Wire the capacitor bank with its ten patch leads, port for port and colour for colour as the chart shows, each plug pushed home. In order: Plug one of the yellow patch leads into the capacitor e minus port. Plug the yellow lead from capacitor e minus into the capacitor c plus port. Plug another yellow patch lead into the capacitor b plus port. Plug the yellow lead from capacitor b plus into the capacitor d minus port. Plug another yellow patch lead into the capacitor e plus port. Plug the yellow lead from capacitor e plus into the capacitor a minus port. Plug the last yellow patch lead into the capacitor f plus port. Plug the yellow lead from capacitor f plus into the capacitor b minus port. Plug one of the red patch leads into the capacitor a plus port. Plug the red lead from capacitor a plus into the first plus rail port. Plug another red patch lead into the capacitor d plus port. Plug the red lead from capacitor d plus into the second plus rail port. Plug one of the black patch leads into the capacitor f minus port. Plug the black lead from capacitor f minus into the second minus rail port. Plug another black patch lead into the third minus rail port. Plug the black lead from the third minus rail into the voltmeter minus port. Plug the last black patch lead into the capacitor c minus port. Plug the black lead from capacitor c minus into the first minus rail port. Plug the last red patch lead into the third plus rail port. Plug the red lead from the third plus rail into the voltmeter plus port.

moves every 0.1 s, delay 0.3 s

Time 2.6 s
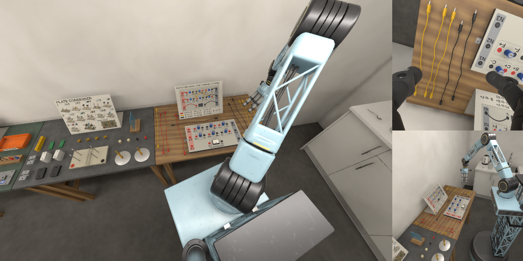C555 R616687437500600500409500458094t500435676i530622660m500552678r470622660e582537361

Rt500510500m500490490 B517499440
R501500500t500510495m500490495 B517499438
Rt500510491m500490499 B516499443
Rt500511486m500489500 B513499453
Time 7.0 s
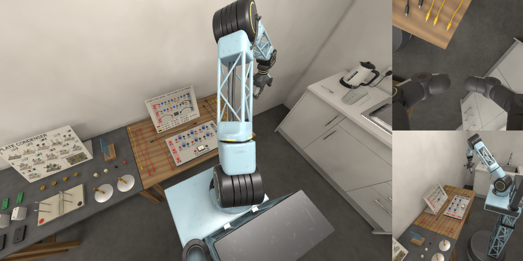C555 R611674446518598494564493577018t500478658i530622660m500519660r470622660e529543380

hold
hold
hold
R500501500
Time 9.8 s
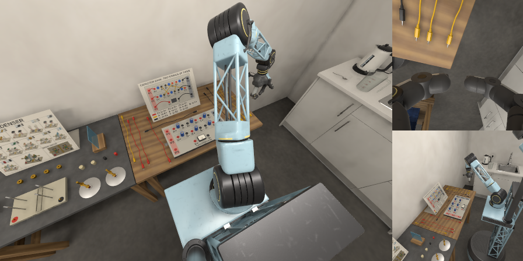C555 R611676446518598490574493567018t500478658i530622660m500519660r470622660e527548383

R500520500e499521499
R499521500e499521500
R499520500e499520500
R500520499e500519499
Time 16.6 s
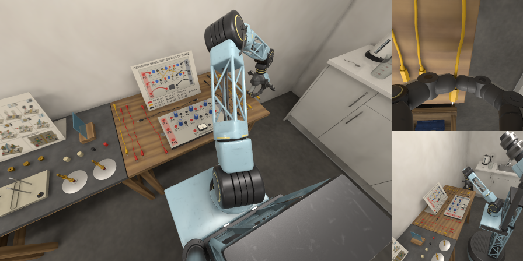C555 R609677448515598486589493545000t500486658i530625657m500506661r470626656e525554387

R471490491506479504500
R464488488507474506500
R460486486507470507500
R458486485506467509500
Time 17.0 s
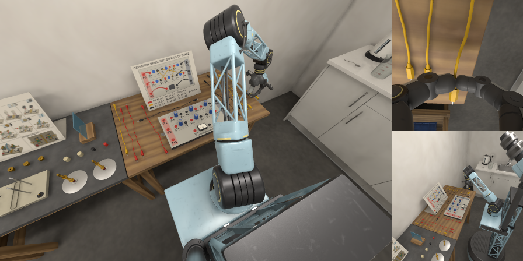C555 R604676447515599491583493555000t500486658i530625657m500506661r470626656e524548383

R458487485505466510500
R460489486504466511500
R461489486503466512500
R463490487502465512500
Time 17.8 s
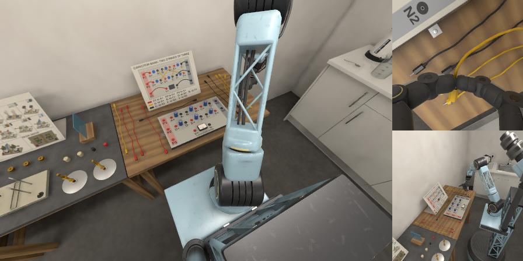C555 R569666436485599508500492600000t500486658i530625657m500506661r470626656e539519355

R469495489494466512500
R469497489492465510500
R471497489491465509500
R472498490490465508500
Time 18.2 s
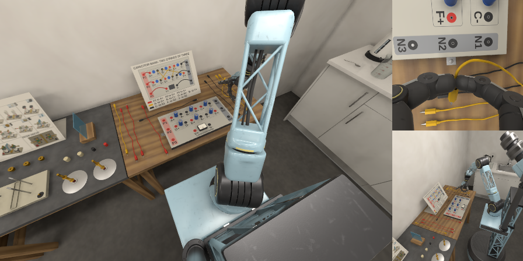C555 R556664431471595495459493591000t500486658i530625657m500506660r470626656e542519356

R472499491489466507500
R473500491488466506500
R474501491488465504500
R475501491488465502500
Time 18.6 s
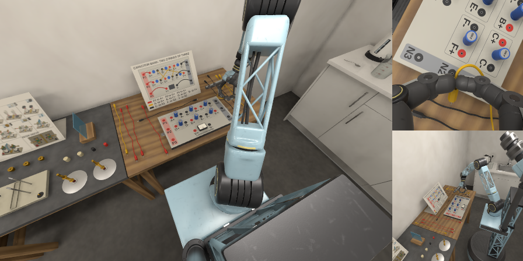C555 R543662426468589468420493560000t500486658i530625657m500506660r470626656e543525362

R475501492487465501500
R476502492487465499500e467522520
R477504492487466498500e463521517
R477504492488465496500
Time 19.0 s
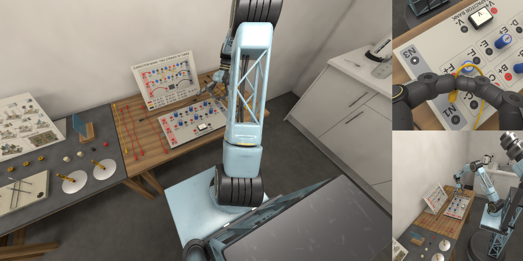C555 R531661420489580440401493509000t500486658i530625657m500506660r470626656e534534373

R478505493488465494500
R479505494489465493500
R479506494489465492500
R480506494491465491500
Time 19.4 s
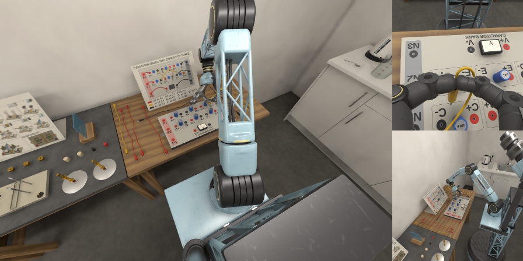C555 R524662417519570431406492466000t500486658i530625657m500506660r470626656e523540377

R480507495492465489500
R480507496494465488500
R481508496495465488500
R484508497496469489500
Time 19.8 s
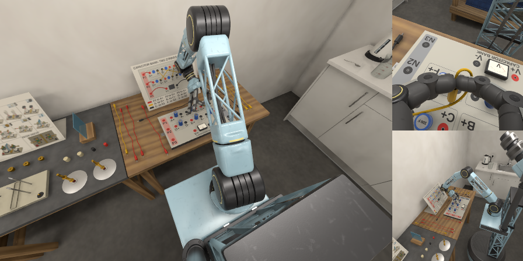C555 R516664415558556441433491426000t500486658i530625657m500506660r470626656e506545378

R487507497498474490500
R491506499499481493500
R494504499500487495500
R497502500500493498500
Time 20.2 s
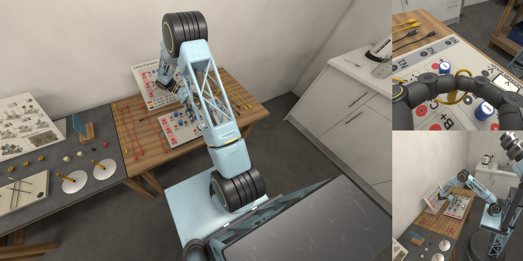C555 R509667415589539476478491403000t500486658i530625657m500506660r470626656e486548372

hold
hold
hold
R503498492
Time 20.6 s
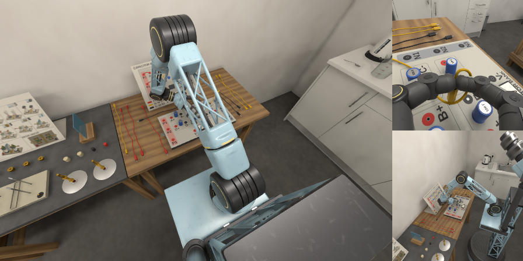C555 R507668415594534491494491401000t500486658i530625657m500506660r470626656e482548370

R506497485
R509497479499500500500
R510499479
R508504485
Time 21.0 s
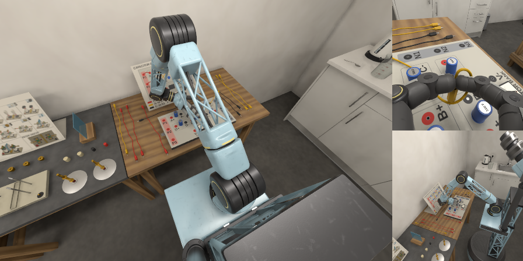C556 R507668413594534491493491401000t500486658i530625657m500506660r470626656e482547370

R506508493
hold
R501503500
hold
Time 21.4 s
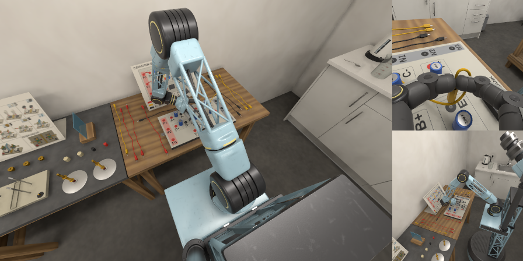C555 R511668406594534491494490401000t500486658i530625657m500506660r470626656e483544368

R500500500
R500498501
R501492501500500498500
R502486501500500495500
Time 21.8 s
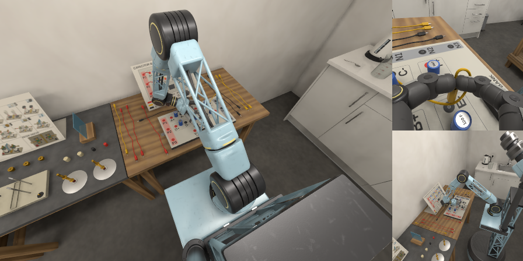C555 R511670405594534490493490401000t500486658i530625657m500506660r470626656e483545369

R502479502503500492500
R504474504506499488500
R505472507512500483500
R506474508516501480500
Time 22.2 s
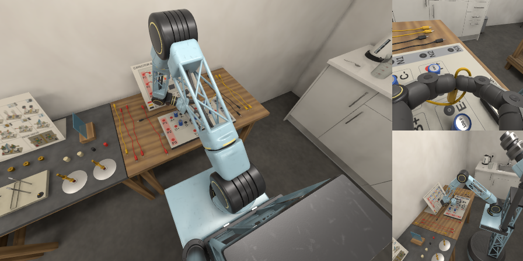C555 R512666406595530491493491401000t500486658i530625657m500506660r470626656e482544367

R506477509517501480500
R506480507515502482500e475519498
R504486505511502486500e475517496
R502491504507501490500e480513495
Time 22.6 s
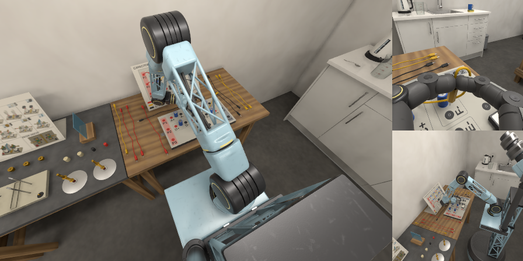C556 R514654409599509493492510401000t500486658i530625657m500506660r470626656e475547365

R501495502e489507497
R501498500501500498500
hold
hold
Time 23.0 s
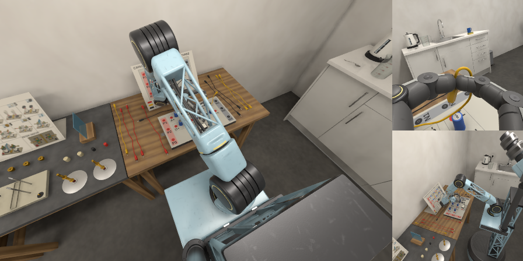C555 R516648411599493491493525403000t500486658i530625657m500506660r470626656e468552364

R496503501499499503500
R492507502497498507500
R485513503494497512500
R480518504491497517500
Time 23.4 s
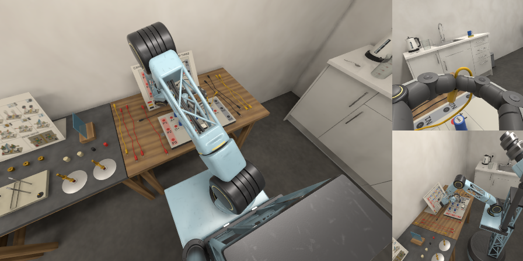C555 R516648411599491491494526404000t500486658i530625657m500506660r470626656e467552364

R479521505489497520500
R483522505488498520500
R494523504486499517500
R504522503484500514500
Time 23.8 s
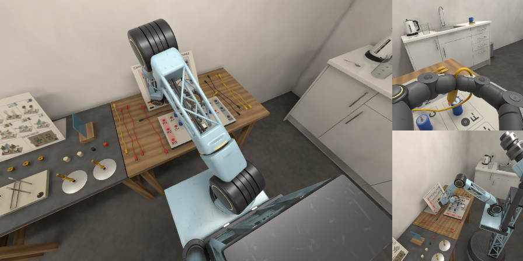C555 R510653412600507495494517402000t500486658i530625657m500506660r470626656e469549363

R508518502487500510500
R506512501491501507500
R502507500495500504500
R501502500
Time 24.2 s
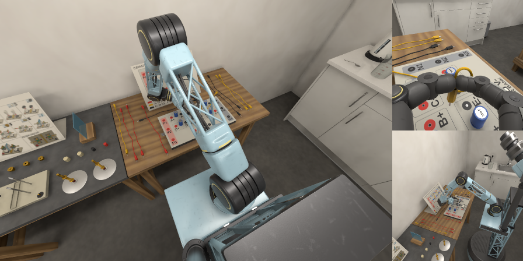C555 R507663414595529492493495400000t500486658i530625657m500506660r470626656e476546366

R501500500500500501500
hold
R501500499
R502499493
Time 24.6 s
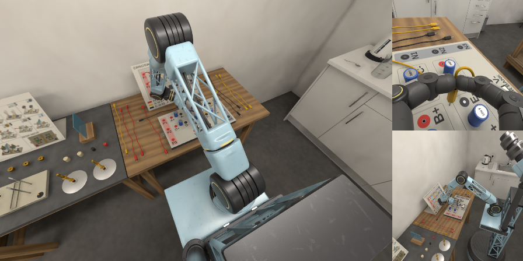C555 R508667414593534489494486401000t500486658i530625657m500506660r470626656e479547368

R504499487
R506501483
R507503482
R506506488
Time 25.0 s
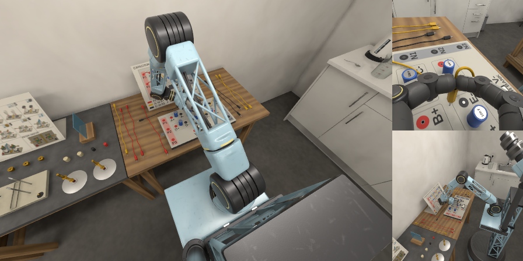C555 R509667412593535489494486401000t500486658i530625657m500506660r470626656e480545367

R504508495
R502507499
hold
hold
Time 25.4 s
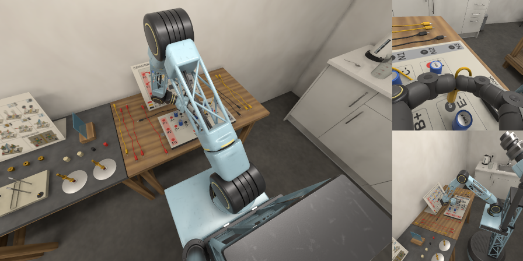C555 R511668406593535490494487401000t500486658i530625657m500506660r470626656e480544366

hold
R502502500
R503505499
R503507499
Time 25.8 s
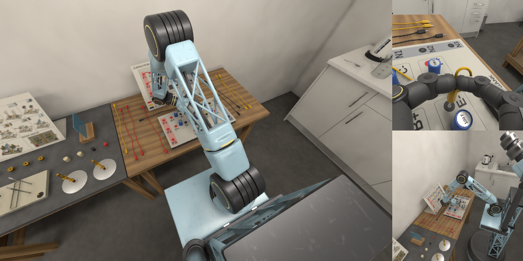C555 R511670406593535489494486401000t500486658i530625657m500506660r470626656e480545367

R502507500
R502507500
R502507500
R499504500500501503500
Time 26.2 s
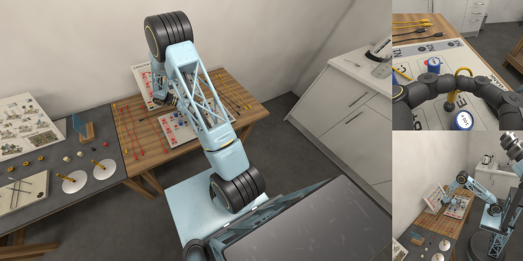C555 R512672406593535489494486401000t500486658i530625657m500506660r470626656e479546368

R494502501500501506500
R492502501501501508500
R492503501501501508500
R493505501500501508500
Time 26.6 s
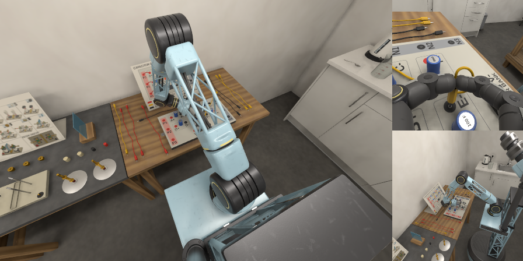C555 R513674406593536489493486401000t500486658i530625657m500506660r470626656e480547368

R493507501500501508500
R494510501
R495513500500500503500
R498513499
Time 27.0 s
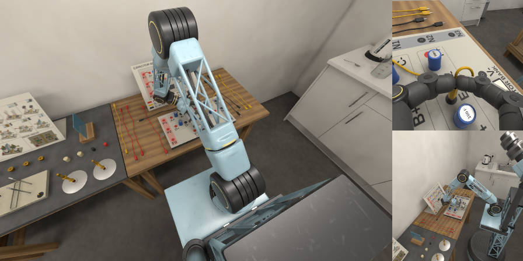C555 R510674406588545488493487401000t500485659i530625657m500506660r470626656e483543367

R502508499
R501507501
R500507502
R499507499
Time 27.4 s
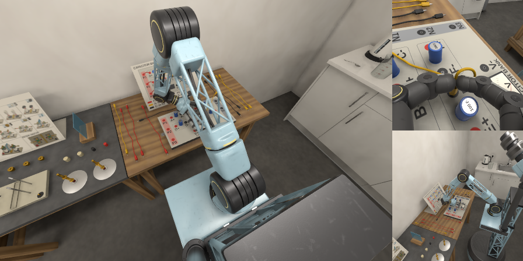C555 R509676406586549487493487401000t500485658i530625657m500507660r470626656e484543368

R499507497
R499507498
R499507500
hold
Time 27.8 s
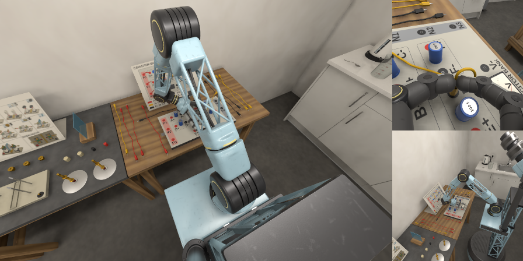C555 R509676407586549487493487401000t500485658i530625657m500507659r470626656e484543368

hold
R499505500t500499500i500501499m500507501r500499501
R499503501t500495500m500513501
R499501501t500490501m500518501
R498499500t500485501i500501499m500517501
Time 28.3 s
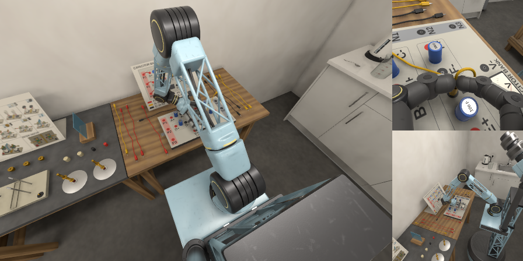C555 R509676407586549487493487401000t500485658i530625657m500507659r470626656e484543368

R496496500t500485501m500510500
R493493501t500492500m500504500
R486488502t500498500
R479483503500500501500
